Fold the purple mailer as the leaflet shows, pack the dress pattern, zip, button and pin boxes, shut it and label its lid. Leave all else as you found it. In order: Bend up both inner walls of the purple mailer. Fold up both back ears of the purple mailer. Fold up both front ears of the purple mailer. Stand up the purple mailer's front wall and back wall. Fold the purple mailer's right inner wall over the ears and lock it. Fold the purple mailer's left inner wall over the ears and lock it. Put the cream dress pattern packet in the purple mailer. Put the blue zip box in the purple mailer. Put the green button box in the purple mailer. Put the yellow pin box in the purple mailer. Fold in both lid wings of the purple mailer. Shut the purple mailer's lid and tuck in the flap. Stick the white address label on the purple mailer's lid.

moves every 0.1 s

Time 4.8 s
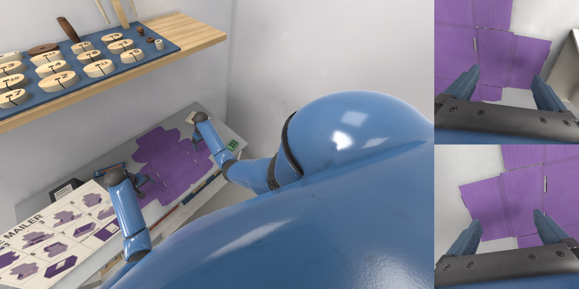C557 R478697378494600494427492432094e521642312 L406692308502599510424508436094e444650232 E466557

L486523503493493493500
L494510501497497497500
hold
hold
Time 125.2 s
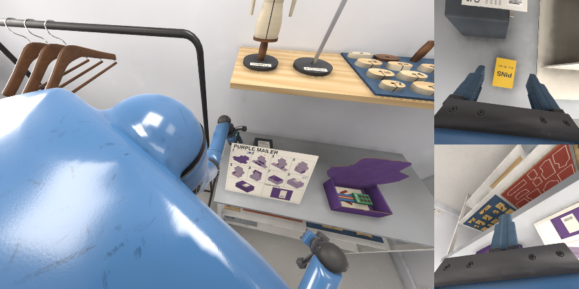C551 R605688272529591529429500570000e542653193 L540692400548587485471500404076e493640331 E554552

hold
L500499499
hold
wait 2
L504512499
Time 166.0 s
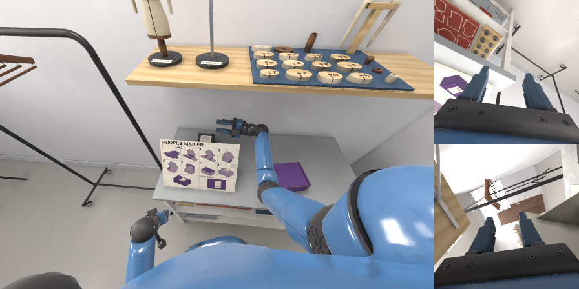C551 R501635394402502518499599483044e556641304 L435688294485591538407500462062e454643193 E488551

hold
hold
R500501500 L500501500
R499506500e500506500 L499506500e500506500
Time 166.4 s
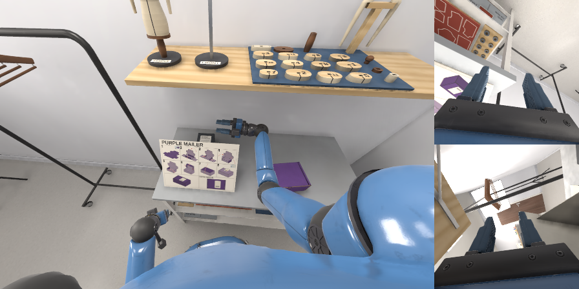C551 R501635394402502518499599483044e555641304 L434689294485591538407500462062e453643193 E488552

R499512500e500513500 L499512500e500513500
R500518500e500519500 L500518500e500518500
R501522500e500520500 L501522500e500520499
R501525500e500521499 L501525500e500520499
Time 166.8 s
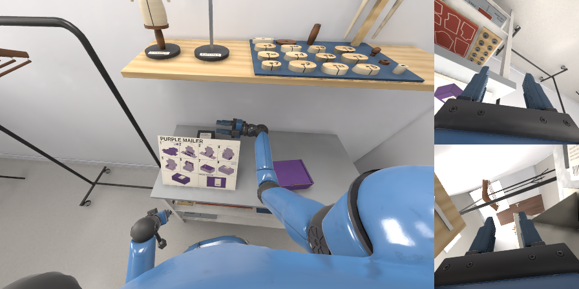C551 R501636394402502518499599483044e556640304 L435690294485591538407500462062e454642193 E488552

R500523500e500520499 L500523500e500520500
R499519499e500520500 L500519499e500520500
R499519499e500520500 L500519499e500520500
R500519500e500520500 L500519500e500520500
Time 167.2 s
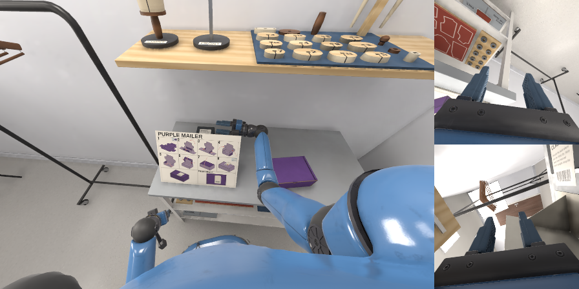C551 R501637394402502518499599483044e556640304 L435690294485591538407500462062e454642193 E488551

R501519500e500520500 L500519500e500520500
R501519500e500520500 L500519500e500520500
R500519500e500520500 L500520500e500520500
R500519500e500520500 L500519500e500520500
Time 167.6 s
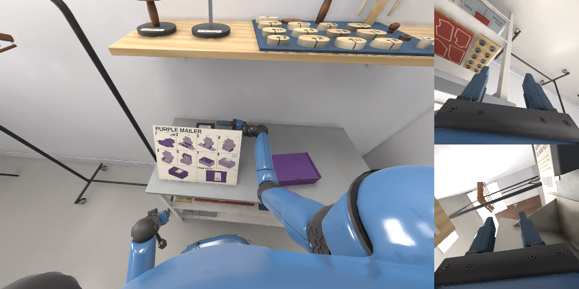C551 R501637394402502518499599483044e556640304 L434690294485591538407500462062e454642193 E488552

R499519500e500520500 L500519500e500520500
R500519500e500520500 L500519500e500520500
R500519500e500520500 L500519500e500520500
R500520500e500520500 L500520500e500520500
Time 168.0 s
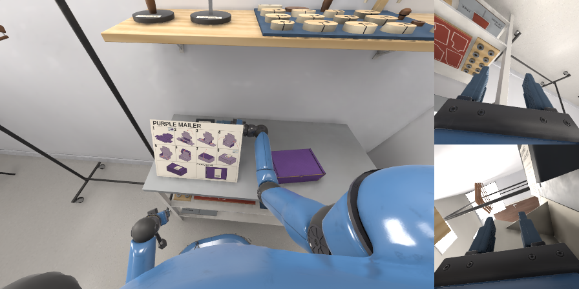C551 R501637394402502518499599483044e556640304 L435690294485591538407500462062e454642193 E488552

R500517500e500520500 L500518500e500520500
R500512500e500519500 L500512500e500519501
R500506500e500511500 L500505500e500511500
hold
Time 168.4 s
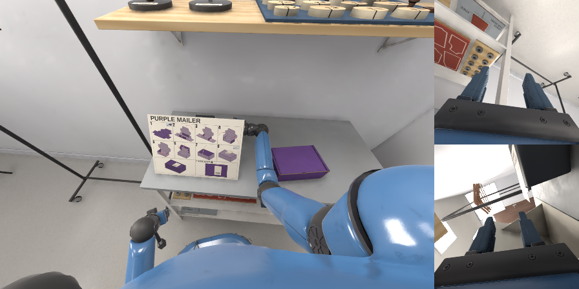C551 R501635394402502518499599483044e556641304 L435688294485591538407500462062e454643193 E488551

hold
L500501499
hold
hold
R499510500
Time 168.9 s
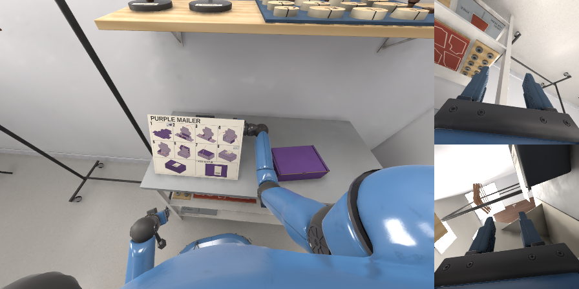C551 R501635394402502518499599483044e556641304 L435688294485591538407500462062e454643193 E488552

R496526500
R495530500
R497524501
R499514501
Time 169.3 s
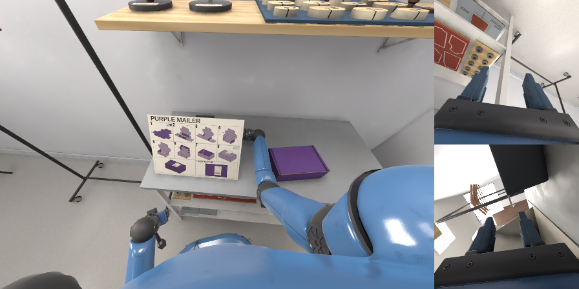C551 R500646394402502518499599483044e555641304 L435688294485591538407500462062e454643193 E488552

hold
R500501500 L500500500
hold
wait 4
R499500500
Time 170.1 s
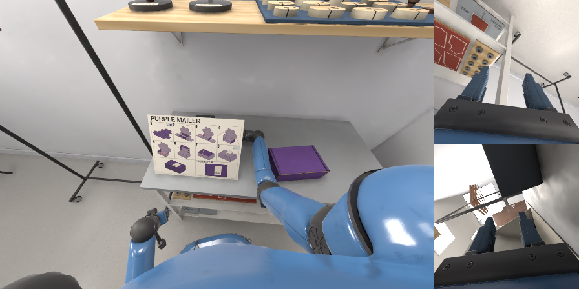C551 R500648394402502518499599483044e555641304 L435688294485591538407500462062e454643193 E488552

hold
hold
R499500501500500500496
R491500502
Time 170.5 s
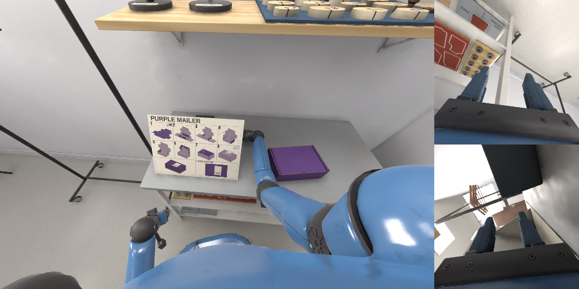C551 R499648395402502518499599483044e555640305 L435688294485591538407500462062e454643193 E488552

R481499504
R477500504
R478500504499501499500
R482500504
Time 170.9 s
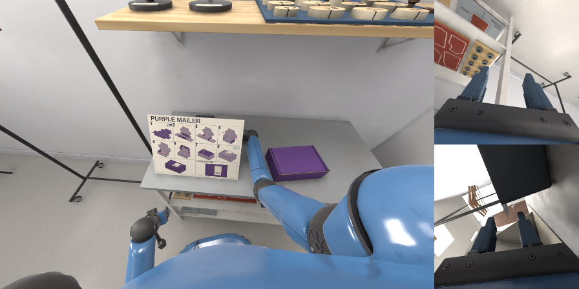C551 R490648396402503518499598482040e551639306 L435688294485591538407500462062e454643193 E488552

R487499503500500500500
R493500501
hold
hold
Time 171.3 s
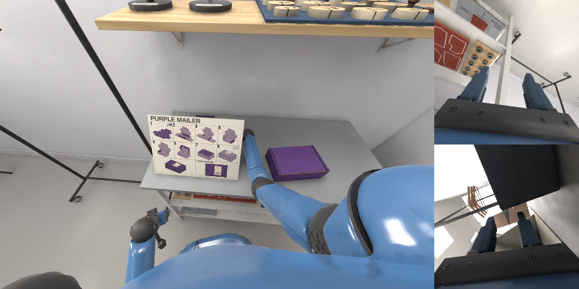C551 R486648397402503518499598482040e550639307 L435688294485591538407500462062e454643193 E488552

R501500500500500500460
hold
R500499500
hold
hold
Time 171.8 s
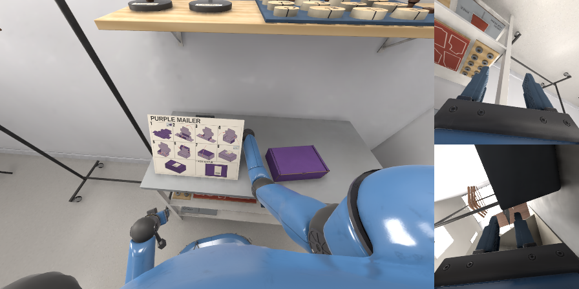C551 R486648397402503518499598482022e550639307 L435688294485591538407500462062e454643193 E488552

hold
hold
hold
hold
hold
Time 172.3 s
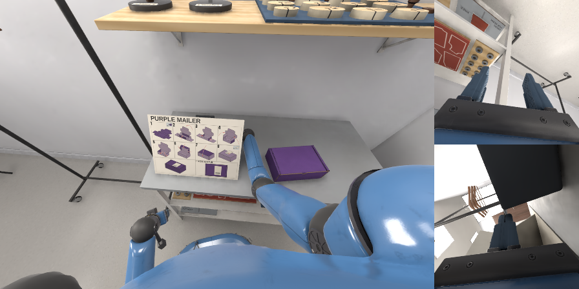C551 R486647397402502518499599483000e550639307 L435688294485591538407500462062e454643193 E488552

R500497499
R500491499
R501484499
R502480498
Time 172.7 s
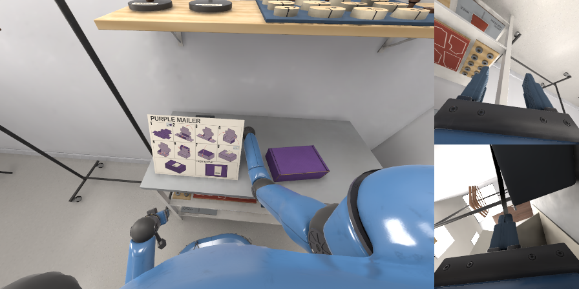C551 R487642397402503518499598482000e550639307 L435688294485591538407500462062e454643193 E488552

R503477499
R502478500
R501486500
hold
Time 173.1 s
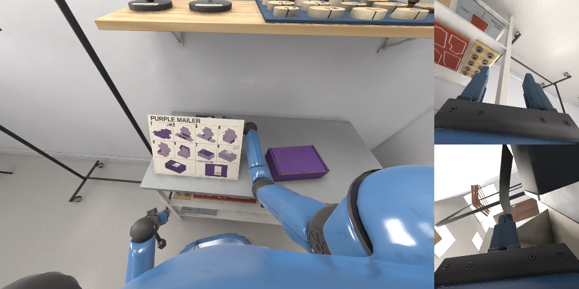C551 R487635397402503518500598482000e550639307 L435688294485591538407500462062e454643193 E488552

hold
R500481500
R500461500
R500455500
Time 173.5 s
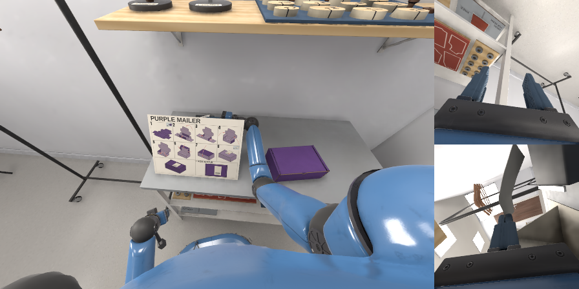C551 R487624397402503518500598482000e550638308 L434688294485591538407500462062e454643193 E488552

R499456500 L500500500500500500460
R500464500 L500500500500500500460
R500476500 L500500500500500500460
R500487500
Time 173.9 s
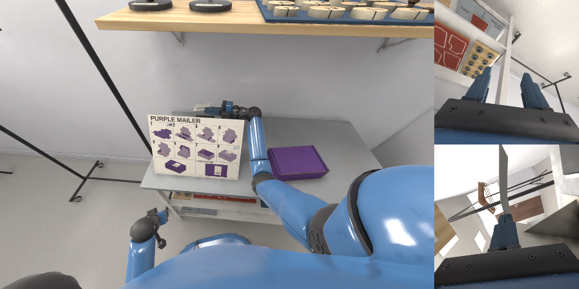C551 R487610397402503518500598482000e550636311 L435688294485591538407500462047e454643193 E488552

L500500500500500500460
R500500500 L500500500500500500472
hold
hold
